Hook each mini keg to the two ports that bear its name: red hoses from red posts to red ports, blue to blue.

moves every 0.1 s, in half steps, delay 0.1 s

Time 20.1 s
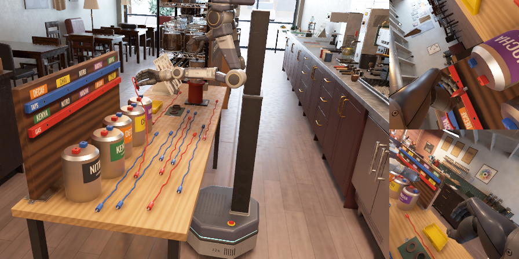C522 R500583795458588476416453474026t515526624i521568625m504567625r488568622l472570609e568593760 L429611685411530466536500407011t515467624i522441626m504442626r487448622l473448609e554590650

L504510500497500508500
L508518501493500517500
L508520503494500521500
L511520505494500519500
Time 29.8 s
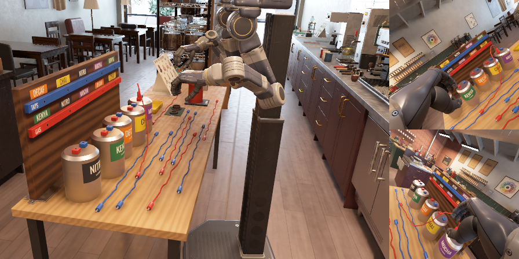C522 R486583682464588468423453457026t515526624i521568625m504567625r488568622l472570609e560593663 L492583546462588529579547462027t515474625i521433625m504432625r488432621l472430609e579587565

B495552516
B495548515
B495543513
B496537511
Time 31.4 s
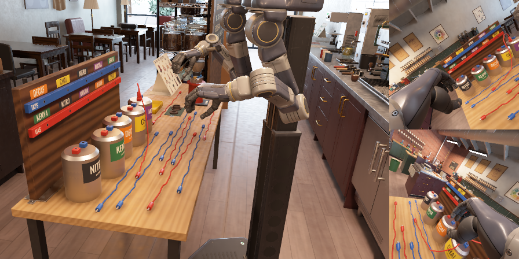C522 R487583633468588465426454450026t515526624i521568625m504567625r488568622l472570609e563593621 L506583499459588525583547469027t515474625i521433625m504432625r488432621l472430609e590587526

R465560443509516471500t501513497i500494499m500497499
R465558445510518475500t500503499i500499500m500499500
R465558447508518477500t501510498i500495499m500497499
R465558447506520477500t500498501i500500501m500500501
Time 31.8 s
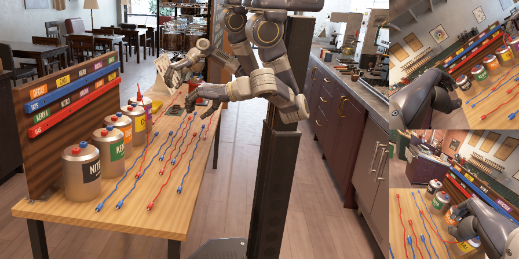C522 R480597621485596475413475457016t515534623i521564625m504565625r488565622l472567609e574589626 L506583499459588525583547469027t515474625i521433625m504432625r488432621l472430609e590587526

R463558445506522479500t501505499i500496499m500498500
R463558445506524481500t499492502i500502501m500501501
R463562443505526484500
R462566441505526486500m500501500
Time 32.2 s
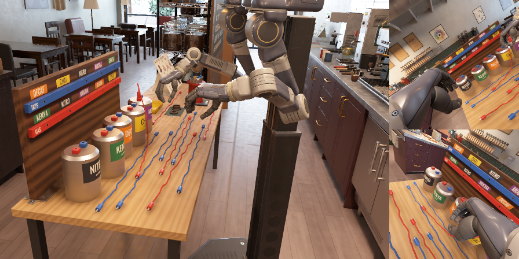C522 R472611609497598480404491472015t515534623i521563625m504564625r488565622l472567609e571590630 L506583499459588525583547469027t515474625i521433625m504432625r488432621l472430609e590587526

R464568437503524488500i500501500
R462568433503524490500
R461572429505522493500
R461574425506520497500
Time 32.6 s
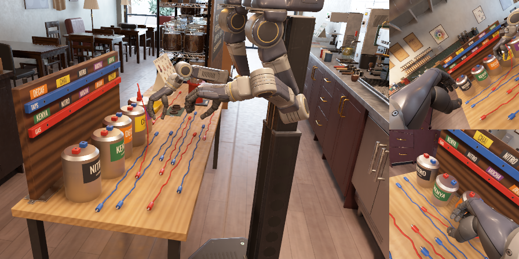C522 R464624597503598483401501488021t515529624i521564625m504565625r488565622l472567609e561593631 L506583499459588525583547469027t515474625i521433625m504432625r488432621l472430609e590586526

R460576419506518501500
R460578419504516504500
R465584425502514504500
R470588432503512506500
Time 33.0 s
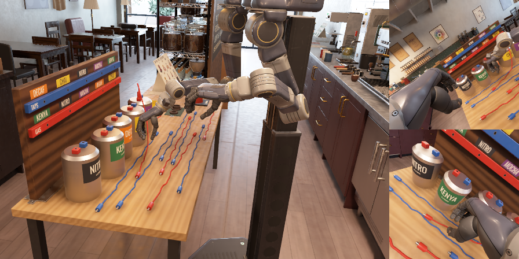C522 R455642579501599487400502502021t515529624i521565625m504565625r488565622l472567609e547596628 L506583499459588525583547469027t515474625i521433625m504432625r488432621l472430609e590586526

R480592454499506510500
R492592477495502511500
R501572492495502509500
R504544500497500506500
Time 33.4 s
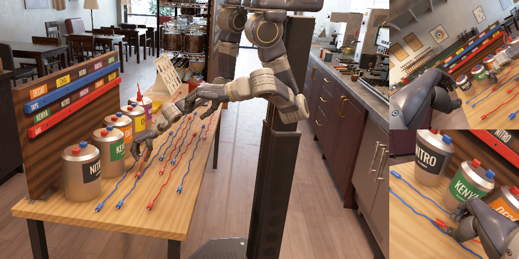C522 R450664567494599487400495507021t515529624i521565625m504565625r488565622l472567609e537596623 L505584499459588525583547469027t515474625i521433625m504432625r488432621l472430609e590586526

R504522504
hold
hold
hold
hold
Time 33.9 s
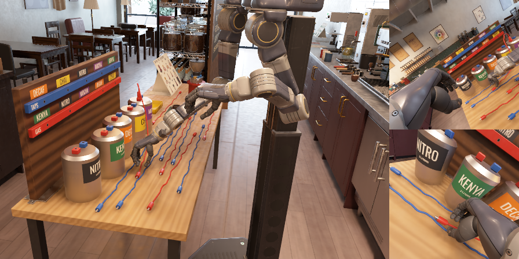C522 R450668567492599486400493507021t515529624i521565625m504565625r488565622l472567609e537596623 L506584499459588525583547469027t515474625i521433625m504432625r488432621l472430609e590586526

hold
R503498506
hold
hold
hold
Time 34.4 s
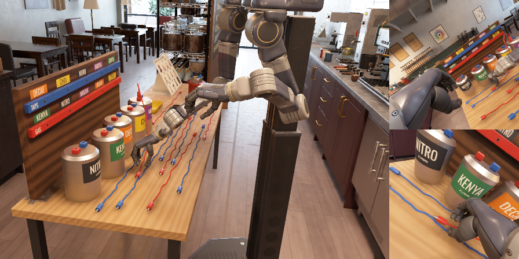C522 R450668568492599486400493507021t515529624i521565625m504565625r488565622l472567609e537596623 L506583499459588525583547469027t515474625i521433625m504432625r488432621l472430609e590587526

R485514485500502502500t500504500i500498500r500499500l500499500
R471530472t501508498i500496499m500498499
R478530480t500501500i500499500m500499500
R493524495
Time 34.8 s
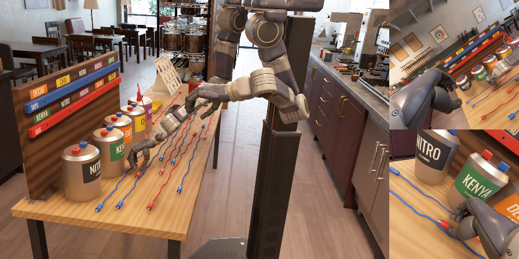C522 R447672565492599486401493508016t515533624i521563625m504565625r488564622l472567609e532595620 L506583499459588525583547469027t515474625i521433625m504432625r488432621l472430609e590587526

R502520500
R502516502t500498500
R494510503
R486508503
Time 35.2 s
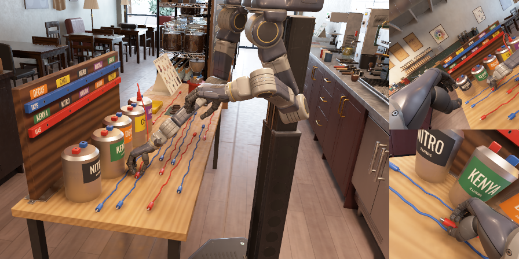C522 R445677564492599486401493508019t515530624i521563625m504564625r488564622l472566609e529594618 L506583499459588525583547469027t515474625i521433625m504432625r488432621l472430609e590586526

R488512503
R494516505t501503500i500496500m500496500r500496500l500495500
R496518504i500495500m500495500r500495500l500494500
Ri500495500m500495500r500495500l500494500
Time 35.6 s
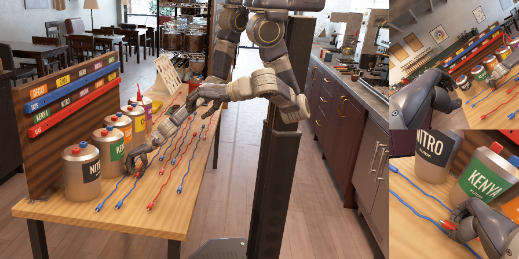C522 R444677564492599485401493507023t513524625i521561626m504562625r488562622l472564609e526594616 L507583499459588525582548469027t515474625i521433625m504432625r488432621l472430609e590586526

Ri500495500m500495500r500495500l500494500
Ri500495500m500495500r500495500l500494500
Ri500494500m500495500r500495500l501494500
Ri500494500m500495500r500494500l501494500
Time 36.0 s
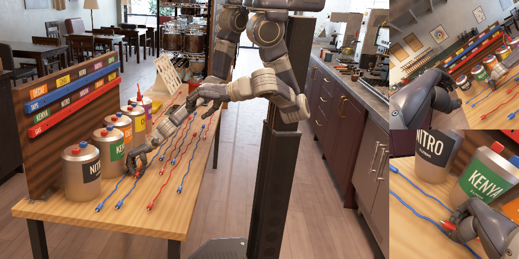C522 R443677563493599485400494507017t512523625i521555626m504556625r488556622l472556610e526594616 L506583499459588525582548469027t515474625i521433625m504432625r488432621l472430609e590586526

Ri500494499m500495500r500494500l500494500
Ri500499499m500495500r500494500
Rt504518496i499493497m500497498
Rt505530492i499487495m500495497
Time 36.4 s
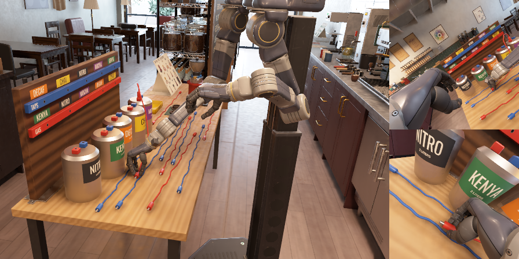C522 R443677563493599485400494507014t512523625i521551626m504551626r488549622l472550610e526594616 L506583499459588525582548469027t515474625i521433625m504432625r488432621l472430609e590586526

R503518508t506539486i498483492m501493495
Ri498484493
Rt506536488
Rt505530491i498488495m500494497
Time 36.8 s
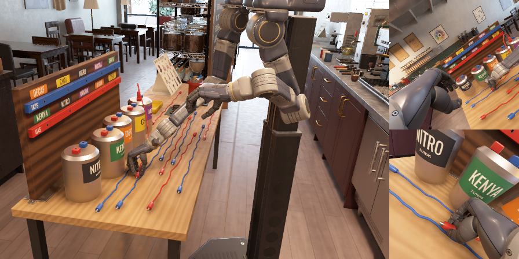C522 R443677563492599485400494508010t512525625i522549625m505551625r488548622l472549610e526594616 L507583499459588525582548469027t515474625i521433625m504432625r488432621l472430609e590586526

Rt505524494i499490496m500494498
Rt504520496i498492497m500495499
Rt503516497i496495498m500496499
hold
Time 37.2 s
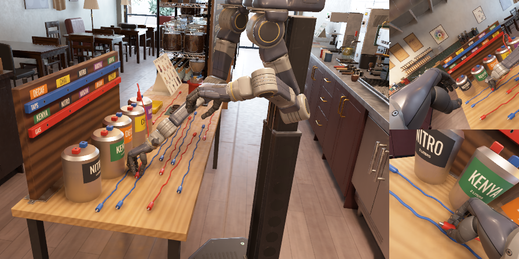C522 R443677563492599485401493508011t512524625i522549625m505551626r488548622l472549610e526594616 L506583499459588525582548469027t515474625i521433625m504432625r488432621l472430609e590586526

R501510508
R501504508
R491502507
R483502508
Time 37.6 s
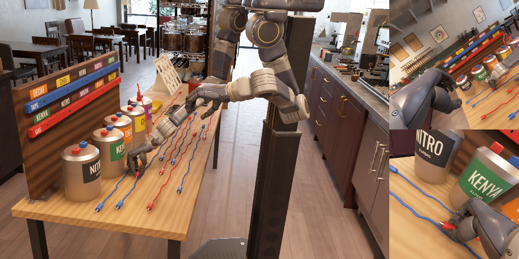C522 R443677563492599485401493508011t513524625i521549625m504551626r488548622l472549610e526594616 L506584499459588525583547469027t515474625i521433625m504432625r488432621l472430609e590587526

R481502508t503517497
R482502506
R488502505
hold
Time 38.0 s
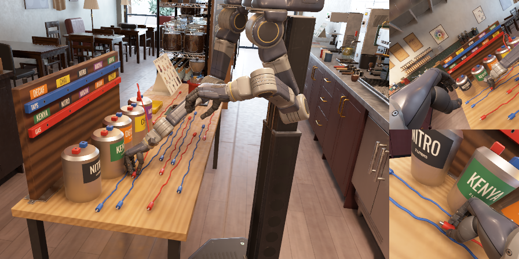C522 R440677564492599486401493508011t513524626i521549625m504550626r488548622l472549610e524593615 L506583499459588525582548469027t515474625i521433625m504432625r488432621l472430609e590587526

Rt502515497i500499499m500502499r499504500l500504500
Rt502509498i501510501m499511500r500511500l499511500
Rt502505499i501516501m500515500r500516501l500517500
Ri500516500m500515500r501510499
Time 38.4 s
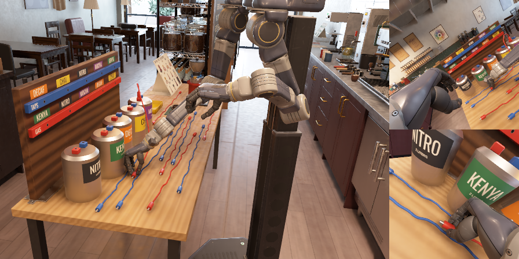C522 R440677564492599486401493508012t514525625i521553626m504552625r487555622l471556610e524593615 L506583499459588525582548469027t515474625i521433625m504432625r488432621l472430609e590587526

Rt501503499i500511499m500515501r500509499
Rt501502499i500504499m499517501l501504500
Rm499519502
Rt501503499i500499500m499519502
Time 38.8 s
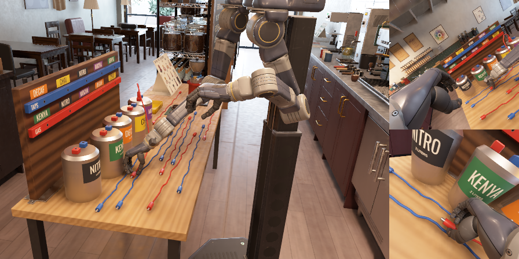C522 R441677564493599486401494508021t515526624i521566625m504557622r487566621l472568610e524593615 L506583499459588525582548469027t515474625i521433625m504432625r488432621l472430609e590587526

Rm499519503
R484498501t501503500m499518503
Rt501504500m500516503
Rm500514502
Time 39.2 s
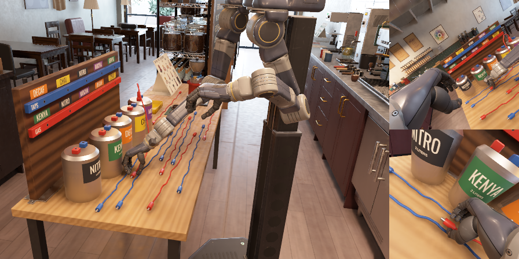C522 R441677564493599486401494508025t515526624i521566625m504566625r487566621l473568610e524593615 L506583499459588525582548469027t515474625i521433625m504432625r488432621l472430609e590587526

Rt501505500
hold
Rt501506500m500510501
Rt501507499m500508501
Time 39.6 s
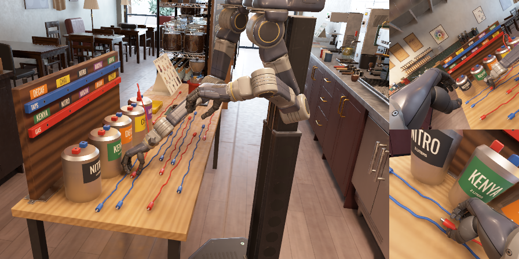C522 R441677565493599486401494508028t515525625i521566625m504570626r487566621l473568610e524593615 L506583499459588525582548469027t515474625i521433625m504432625r488432621l472430609e590586526

Rm501507501
Rt501508498m501505500
Rt501509499m501505500l500499500
R492496501500508504500t500505499i500498500m500495499r500497500l500498500
R494490501501522506500t500503499m500494499
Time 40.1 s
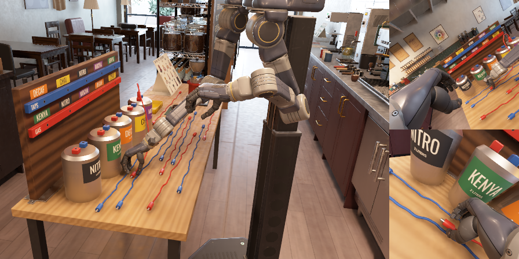C522 R440677565493599486401494508029t515525625i521566625m504571626r487566621l473568610e524593615 L506583499459588525582548469027t515474625i521433625m504432625r488432621l472430609e590587526

R496492500501522506500t500499500
R502504502500510502500t500503500m500500499r500497500l500496500
R500510504t501513497i499495499m500499499
R494508503t501512497i499496499
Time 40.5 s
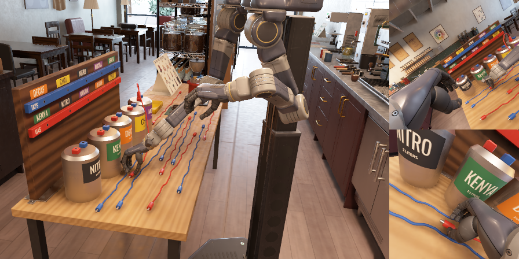C522 R439677564489599487402492521021t515528624i521564625m504565625r487563621l473566610e523593613 L505584499459588526583547469027t515474625i521433625m504432625r488432621l472430609e590587526

R492508503t501510497i500495499m500498500r500498500
R494512505t501507498i500494498l500499500
R496514504
hold
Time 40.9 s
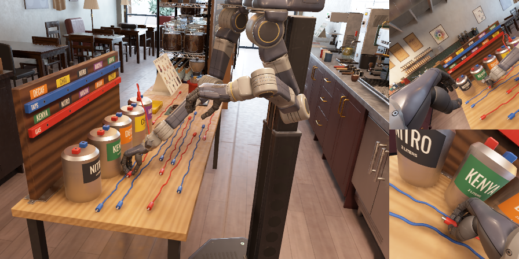C522 R438678565488598487403490521012t515535623i521562625m504563624r487560621l473563610e521592612 L506583499459588525582548469027t515474625i521433625m504432625r488432621l472430609e590586526

Rt501508498
Rt501510497
Rt501511497i500494499m500500499
Rt501512496i500493498
hold
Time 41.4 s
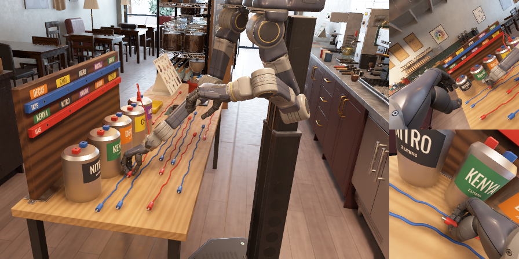C522 R438678565487598487403490521012t515535623i521561625m504562624r487560621l472562610e521592612 L506583499459588525582548469027t515474625i521433625m504432625r488432621l472430609e590586526

R498500504t501514495i499492497
R498484504
R505468506i499491497m500498500l500499500
R517456510500500500500
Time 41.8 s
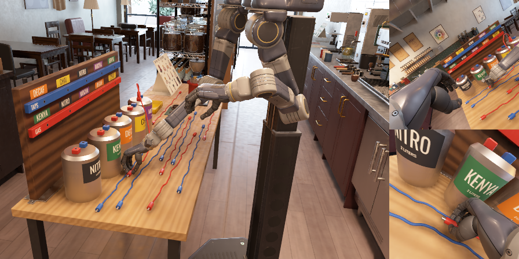C522 R438676565489599487403491521011t515536623i521562625m504563624r487560621l472562610e522593613 L505584499459588526583547469027t515474625i521433625m504432625r488432621l472430609e590587526

R530454517500502500500
R534454519
R532446525496510500500
R529436535492524499500t503513496i500490497m500497499r500499500
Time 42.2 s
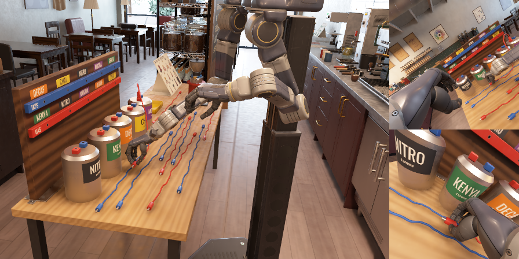C522 R443667568488598487403491522011t514536622i521562625m504564624r487560621l472561610e531595619 L506583499459588526582547469027t515474625i521433625m504432625r488432621l472430609e590586526

R526436540490532499500
R520442538488534501500
R515446537488532501500
R515446537488532501500t503513496i499489497m500496499r500499500l500499500
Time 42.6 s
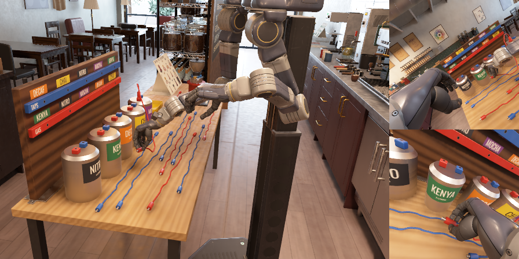C522 R449652577484597482411494546011t514537623i522562625m504563624r487559621l472561610e540596624 L506583499459588526583547469027t515474625i521433625m504432625r488432621l472430609e590587526

R516444539488534501500
R516440541486534501500
R518436545486532501500t504515495i499488496m501496498r500499500l500499500
R518432549486532503500
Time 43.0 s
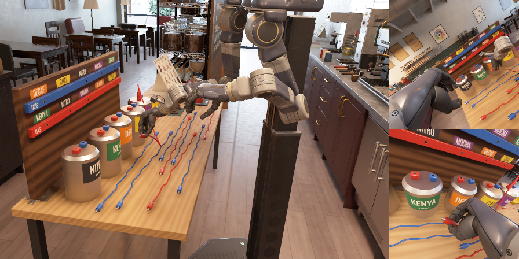C522 R452638585478595477426499567011t515537623i521561625m504563625r487558621l472560610e545596627 L506583499459588526583547469027t515474625i521433625m504432625r488432621l472430609e590587526

R519428551486532503500
R521424552484532503500
R521422554484532503500
R519422558486532503500
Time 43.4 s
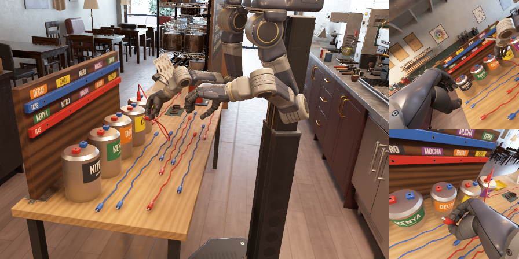C522 R455624595470591473442505581010t515537623i521561625m504562624r487558621l472560610e550595630 L506583499459588526583547469027t515474625i521433625m504432625r488432621l472430609e590587526

R517424557486530503500
R517428553486530503500
R510436547486532503500
R499446538486532503500
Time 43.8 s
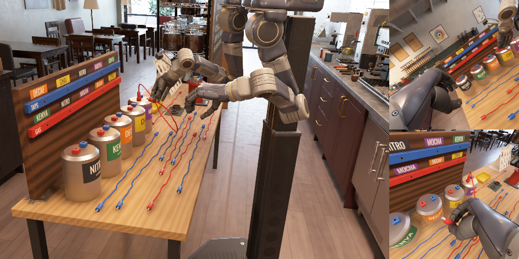C522 R459605608459587471466515593010t515537623i521561625m504562624r487558621l472560610e551595629 L506583499459588525583547469027t515474625i521433625m504432625r488432621l472430609e590587526

R494462527488526503500
R491478517490518503500
R495488509494510501500
hold
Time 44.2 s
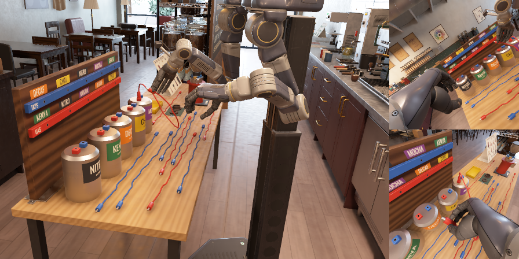C522 R457598614453583471482523596010t515537623i521561625m504562624r487558621l472560610e545596626 L506583499459588525583547469027t515474625i521433625m504432625r488432621l472430609e590587526

hold
R502500502
hold
B501500500
B509499500
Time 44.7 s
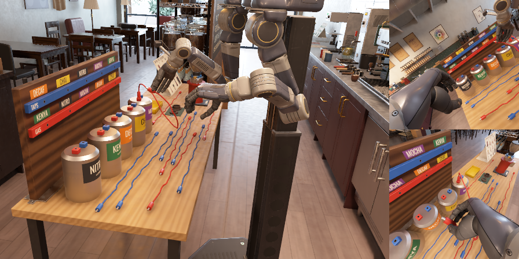C522 R457597614453583471483523596010t515537623i521561625m504562624r487558621l472560610e544596626 L506583499459588525583547469027t515474625i521433625m504432625r488432621l472430609e590587526

B522497500
B535495500
B543494499
B544495499
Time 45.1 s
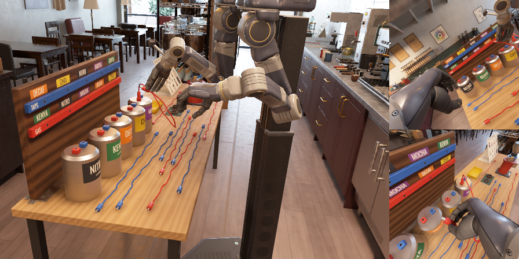C522 R448597614452583471483523596010t515537623i521561625m504562624r487558621l472560610e535596626 L496583499459587525582548469027t515474625i521433625m504432625r488432621l472430609e581587526

B539496500
B528497500
B513498500
hold
